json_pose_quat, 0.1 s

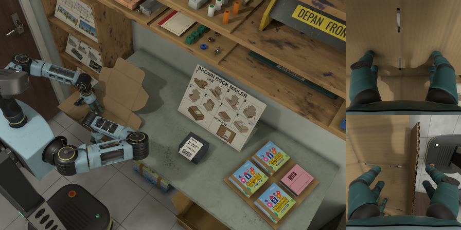R 354 -93 46, 24 1 -97, -97 -1 -24, 89, tips 19 -53 131, 19 52 131, -19 52 131, -19 -52 131. L 458 124 15, 0 0 -100, -1 100 0, 112, tips 18 66 131, 19 -66 131, -19 -66 131, -19 66 131. Base. Camera -183 -880 1541, 48 33 -82, 61 -79 4
{"right": {"position": [0.354, -0.093, 0.046], "rotation": [0.087, -0.706, 0.698, -0.083], "gripper": 0.089, "thumb": [0.019, -0.053, 0.131], "index": [0.019, 0.052, 0.131], "middle": [-0.019, 0.052, 0.131], "ring": [-0.019, -0.052, 0.131]}, "left": {"position": [0.458, 0.124, 0.015], "rotation": [0.001, -0.006, 1.000, 0.000], "gripper": 0.112, "thumb": [0.018, 0.066, 0.131], "index": [0.019, -0.066, 0.131], "middle": [-0.019, -0.066, 0.131], "ring": [-0.019, 0.066, 0.131]}, "base": [0.000, 0.000, 0.000]}

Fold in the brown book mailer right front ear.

{"right": {"position": [0.362, -0.131, 0.042], "rotation": [0.047, -0.710, 0.701, -0.047], "gripper": 0.090, "thumb": [0.019, -0.052, 0.131], "index": [0.019, 0.053, 0.131], "middle": [-0.019, 0.053, 0.131], "ring": [-0.019, -0.053, 0.131]}, "left": {"position": [0.458, 0.125, 0.007], "rotation": [-0.001, -0.003, 1.000, 0.003], "gripper": 0.101, "thumb": [0.018, 0.062, 0.132], "index": [0.019, -0.061, 0.133], "middle": [-0.019, -0.061, 0.133], "ring": [-0.019, 0.060, 0.133]}}
